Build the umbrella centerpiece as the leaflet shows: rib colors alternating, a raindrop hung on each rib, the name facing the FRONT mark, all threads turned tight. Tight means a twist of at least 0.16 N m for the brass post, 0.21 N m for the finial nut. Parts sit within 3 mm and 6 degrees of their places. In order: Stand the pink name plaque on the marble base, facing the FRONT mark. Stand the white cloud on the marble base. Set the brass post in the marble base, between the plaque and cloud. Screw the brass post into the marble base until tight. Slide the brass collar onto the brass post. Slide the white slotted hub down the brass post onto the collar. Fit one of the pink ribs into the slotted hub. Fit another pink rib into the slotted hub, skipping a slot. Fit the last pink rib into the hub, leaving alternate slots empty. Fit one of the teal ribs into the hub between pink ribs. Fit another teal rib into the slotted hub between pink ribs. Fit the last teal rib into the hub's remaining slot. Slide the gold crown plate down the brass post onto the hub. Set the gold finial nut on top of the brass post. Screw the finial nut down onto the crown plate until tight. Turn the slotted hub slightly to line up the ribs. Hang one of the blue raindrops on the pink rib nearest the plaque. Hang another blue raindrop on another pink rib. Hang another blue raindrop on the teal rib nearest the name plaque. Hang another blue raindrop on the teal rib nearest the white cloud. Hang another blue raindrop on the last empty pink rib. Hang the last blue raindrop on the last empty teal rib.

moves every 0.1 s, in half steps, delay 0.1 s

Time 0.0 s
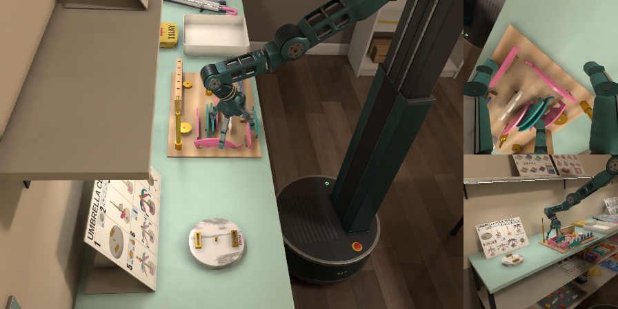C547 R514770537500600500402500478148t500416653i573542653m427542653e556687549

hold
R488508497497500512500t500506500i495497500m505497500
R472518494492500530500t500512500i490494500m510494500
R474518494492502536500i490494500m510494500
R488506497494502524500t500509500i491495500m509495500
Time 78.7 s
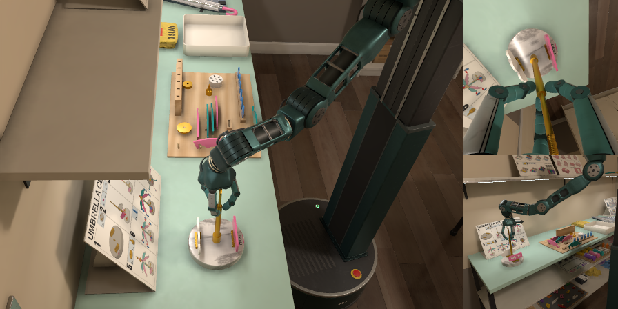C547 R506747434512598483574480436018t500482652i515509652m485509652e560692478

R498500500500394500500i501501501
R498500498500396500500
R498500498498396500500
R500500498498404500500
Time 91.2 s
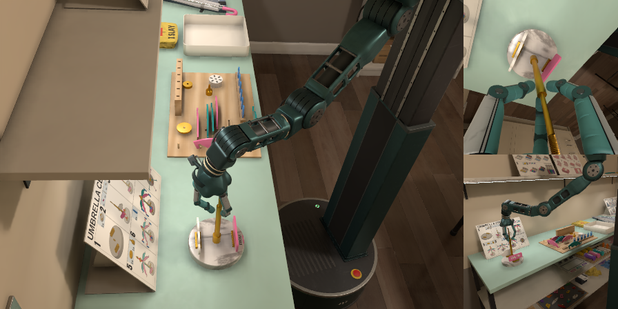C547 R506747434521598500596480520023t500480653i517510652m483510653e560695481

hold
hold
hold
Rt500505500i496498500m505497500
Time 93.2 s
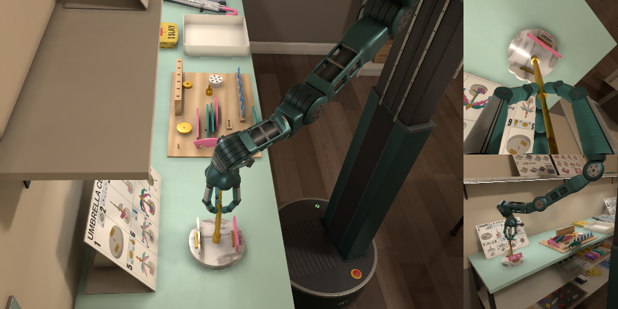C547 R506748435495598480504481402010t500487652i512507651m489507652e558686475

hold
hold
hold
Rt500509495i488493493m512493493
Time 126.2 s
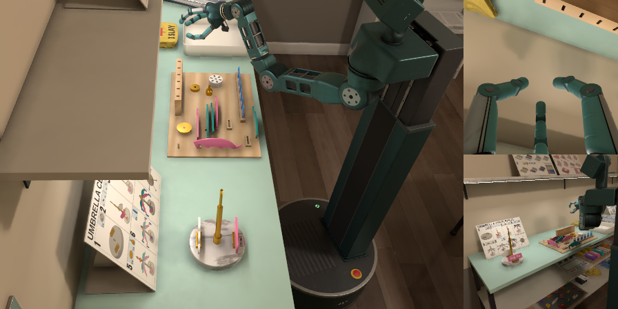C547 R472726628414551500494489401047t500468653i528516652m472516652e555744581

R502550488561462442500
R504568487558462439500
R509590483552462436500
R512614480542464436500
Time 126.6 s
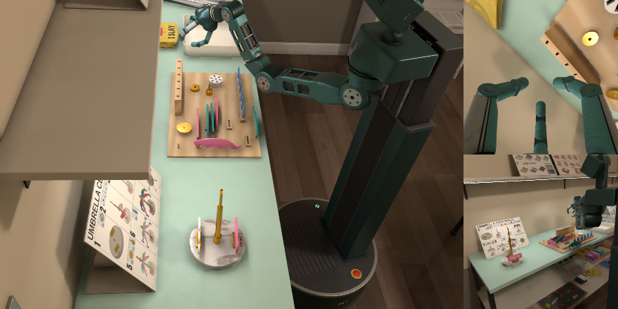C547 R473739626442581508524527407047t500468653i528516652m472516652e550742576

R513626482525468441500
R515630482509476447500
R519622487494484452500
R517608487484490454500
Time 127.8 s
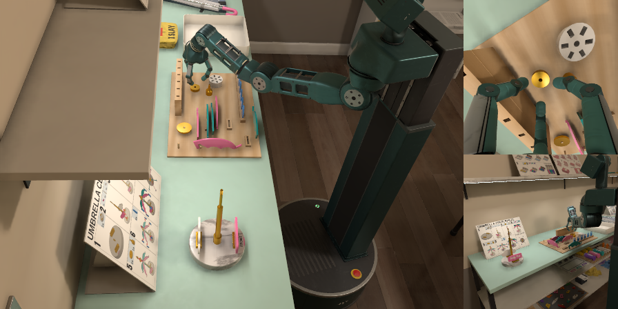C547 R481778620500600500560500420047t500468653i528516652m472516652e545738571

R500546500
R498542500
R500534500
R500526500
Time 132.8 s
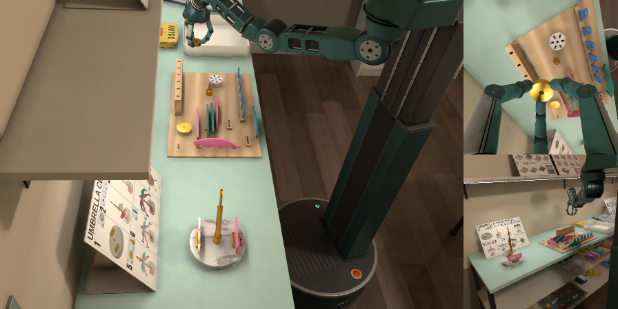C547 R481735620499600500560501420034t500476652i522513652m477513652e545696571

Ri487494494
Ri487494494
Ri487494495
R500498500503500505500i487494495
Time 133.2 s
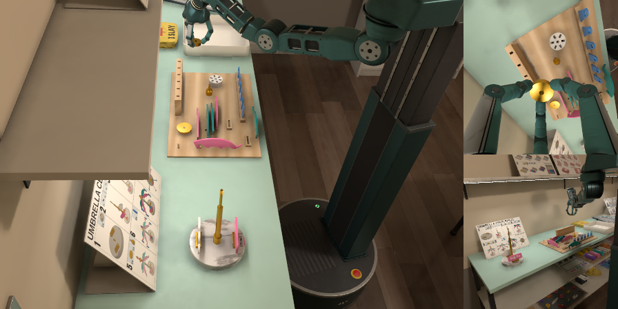C547 R480735620499600501560501420033t500476652i522513652m478513652e545696571

R498498498508500514500i487494495
R494498477513498521500i487494494
R492496444516492527500i487494494
R491494415517488527500i486494494
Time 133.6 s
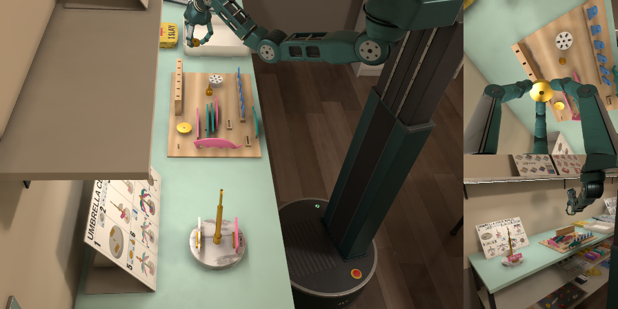C547 R479734617489599507560512421033t500476652i523513652m478513652e547704569

R487494390514482523500i487494495m514493494
R480492373509480518500i487494495
R479492364504478513500i487494495
R482492363503476509500i487494495
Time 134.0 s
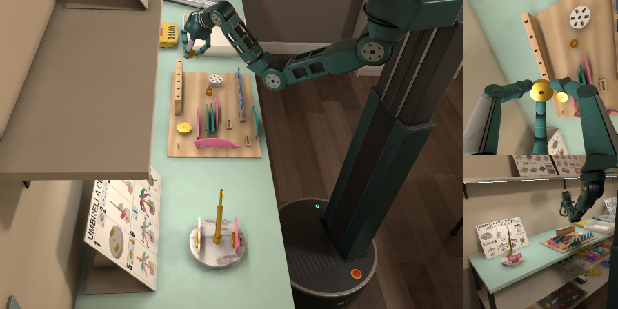C547 R476733595472595513565529430033t500476652i523513652m478513652e552722555

R486490363501476506500i487494495
R490490364501476506500i486494495m514493494
R496488363499476504500i486494494m514493494
R500490364499476504500i486494494m514493494
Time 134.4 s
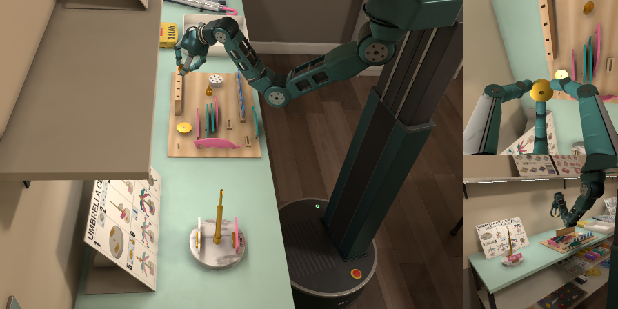C547 R473731567465593510574534443034t500476652i523513652m478513652e553728542

R502490364497476504500i486494494m514493494
R505490367498476502500i487494494m514493494
R510488366498474500500i487494495m514493494
R514490366498474500500i487494495m514493494
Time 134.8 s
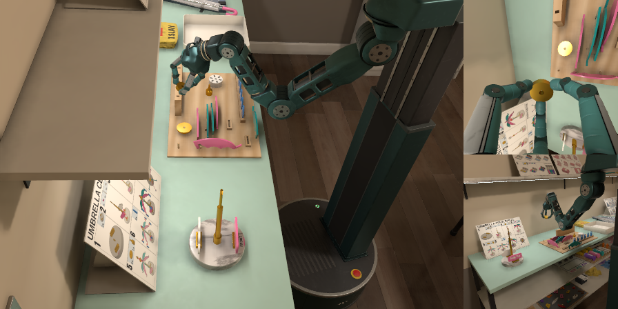C547 R474729539462592503582535456033t500476652i522513652m478513652e554731530

R518488365498474498500i487494495m514493494
R521488368498474498500i486494494m514493494
R525488368497474495500i486494494m514493494
R527488369497474495500i486494494m514493494
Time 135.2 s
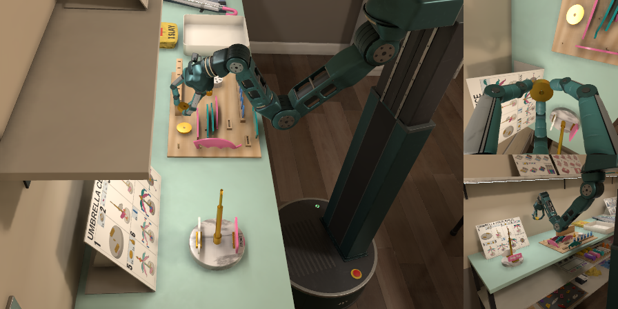C547 R478726511463593495589534471033t500476652i523513652m478513652e554731518

R532486367499474494500i486494495m514493494
R533486370499474492500i486494495m514493494
R539488371500474490500i486494495m514493494
R541488371502474490500i486494494m514493494
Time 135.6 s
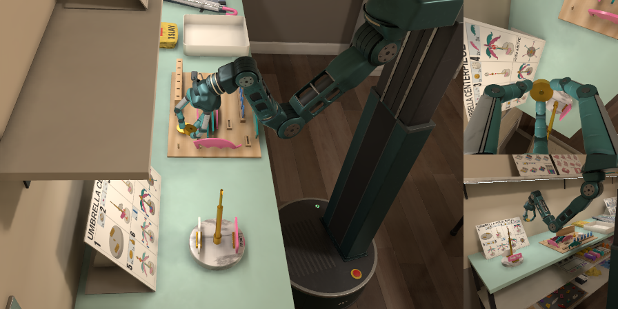C547 R484724484469594489595530488033t500476652i523513652m478513652e555729505

R545488372504474489500i486494494m514493494
R549488373504476487500i486494494m514493494
R551488375507476483500i486494494m514493494
R552488379511476482500i486494494m514493494
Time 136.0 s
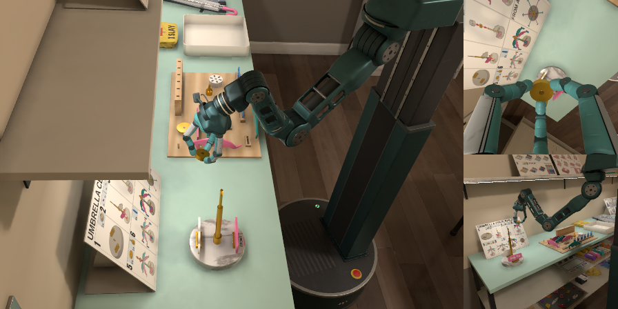C547 R494722458480597487598521506033t500476652i523513652m478513652e556723491

R550488391514478478500i486494494m514493494
R545494406516482478500i486494494m514493494
R530504434513488482500i486494494m514493494
R517512462510494488500i486494494m514493494
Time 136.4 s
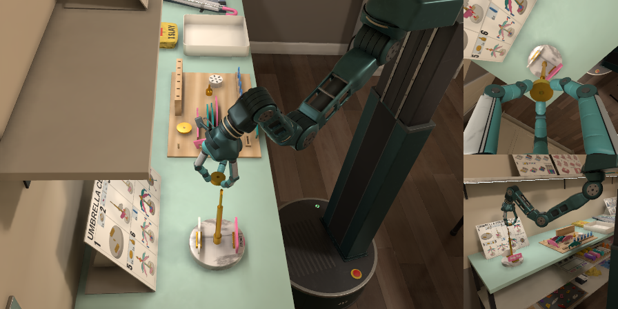C547 R504720437496600496598505521033t500476652i522513652m478513652e558711476

R505510485505498493500i486494494m514493494
Ri486494494m514493494
Ri486494494m514493494
Ri486494494m514493494
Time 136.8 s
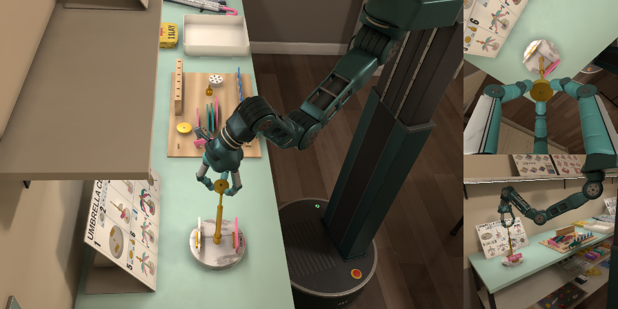C547 R506722434500600500597500523033t500476652i522513652m478513652e558707473

R502502502i486494494m514493494
R504506501i486494494m514493494
R504510501i486494494m514493494
R502512500i486494494m514493494
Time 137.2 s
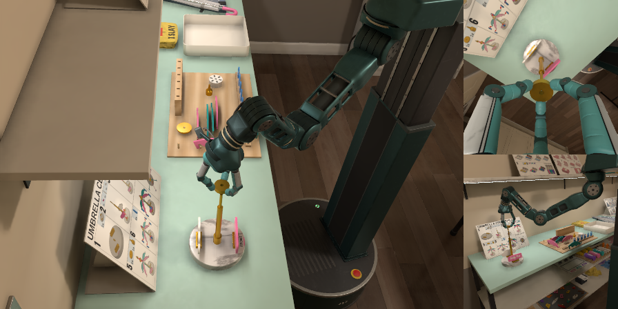C547 R506723434500600500597500523033t500476652i522513652m478513652e559708473

R502512500i486494494m514493494
R500514500i486494494m514493494
R500518500i486494494m514493494
R500526500i486494494m514493494
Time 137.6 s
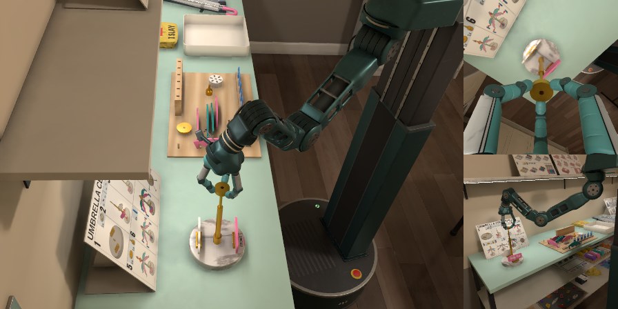C547 R506726434500600500597500523033t500476652i522513652m478513652e559710474

R500534500i486494494m514493494
R500546500i486494494m514493494
R500558500i486494494m514493494
R500556500i486494494m514493494
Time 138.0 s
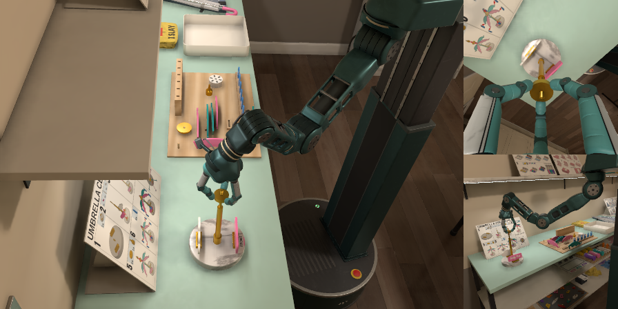C547 R506734434500600500597500523033t500476652i522513652m478513652e561714475

R500548498500500502500i486494494m514493494
R500534498i486494494m514493494
R502524500i486494494m514493494
Ri486494494m514493494
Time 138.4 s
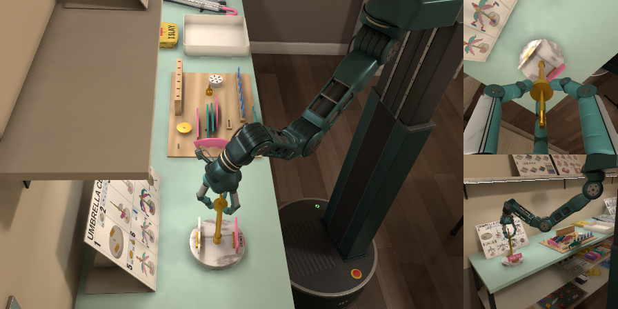C547 R506742434499600500597501523033t500476652i523513652m478513652e564719477

Ri486494494m514493494
Ri486494494m514493494
Ri486494494m514493494
Rt500507498i490496496m510495496
Rt500502499i497499499m503499499
Rt500499500i501500500m499500500
Rt500499500i501501500m499501500
Rt500498500i501501500m498501500
Rt500498500i502501500m498501500
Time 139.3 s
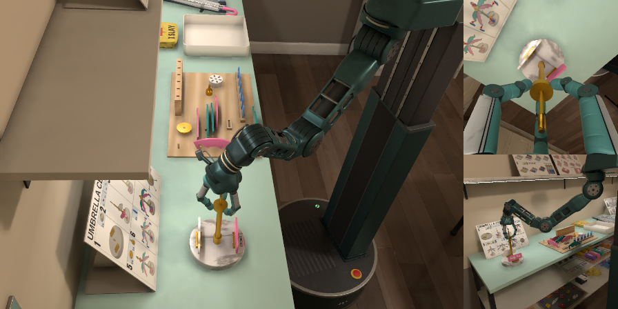C547 R506743434499600500597501523037t500475652i524514652m476514652e564720478

R500500500t500494500i504502500m496502500
Ri504502500
Ri502501500
Rt500498500
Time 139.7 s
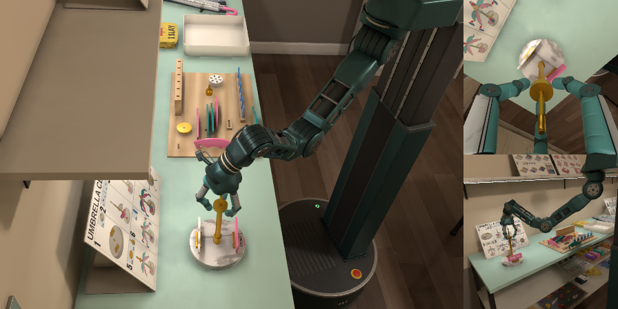C547 R506743434499600500597501523045t500470653i527516652m473516652e564720478

hold
hold
R500486500t500496500i503502500m497502500
R500466500t500491500i508505500m492505500
R500434500t500491500
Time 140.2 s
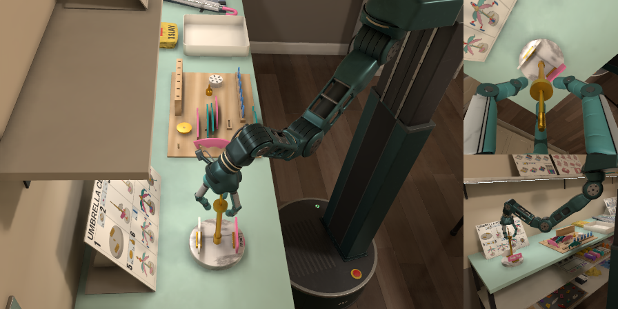C547 R506742434499600500597501523050t500466653i529517652m471517652e564720478

R502410502500500502500
R506392509490500510500
R510394524480502521500
R501424565470508533500
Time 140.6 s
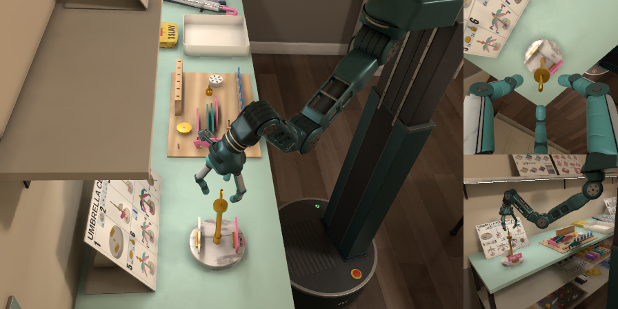C547 R507723435494600495597507523066t500458653i536521652m464521652e561713475

R486464603467514539500
R468498624476518532500
R454514624488522522500
R446524620496522513500
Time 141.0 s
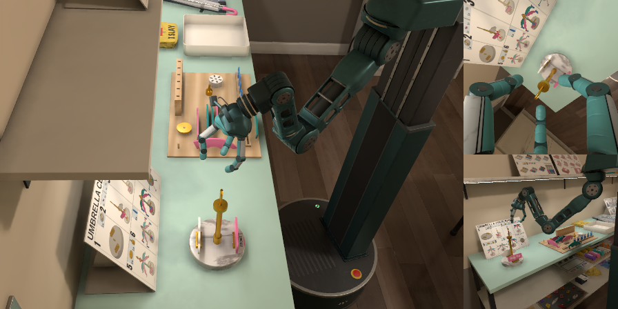C547 R503716454469593478594533509066t500458653i536521652m464521652e562725486

R447530617498524510500
R451530617501524508500
R455532618503524507500
R458532621503522505500
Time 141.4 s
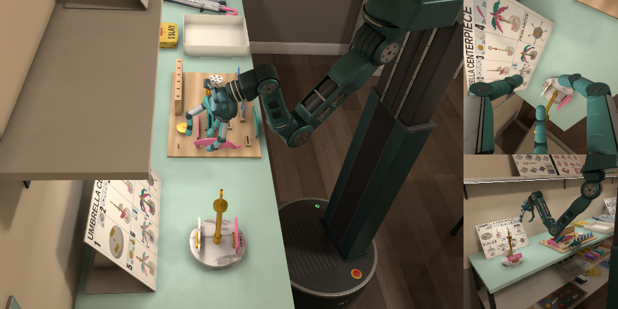C547 R492722478460590483592540493066t500458653i536521652m464521652e562733500

R462534621504524503500
R468536622504524501500
R472536621504524501500
R478538622504524501500
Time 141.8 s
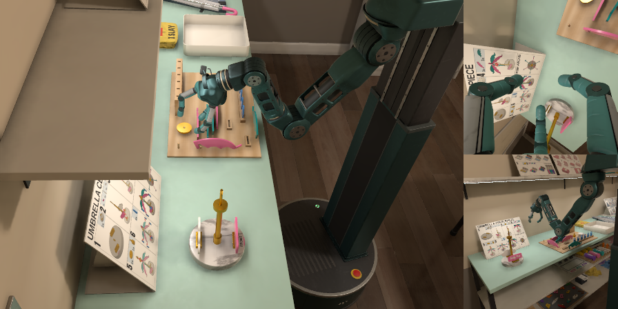C547 R484729504457590491589541479066t500458653i536521652m464521652e563737513

R482538625504524499500
R488538626504522499500
R494536625504522499500
R500538624502524498500
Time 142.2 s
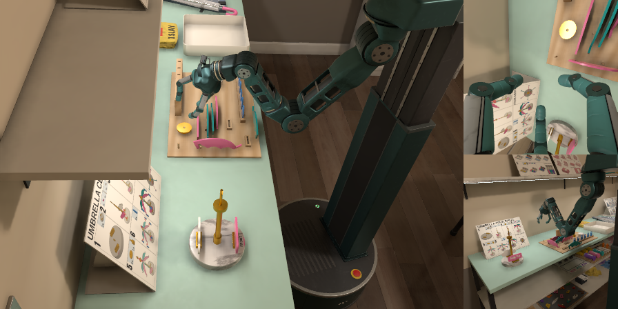C547 R481737529457590500585541466066t500458653i536521652m464521652e565740524

R505538623502524498500
R511540624503524496500
R515538622503524496500
R519538623503524496500
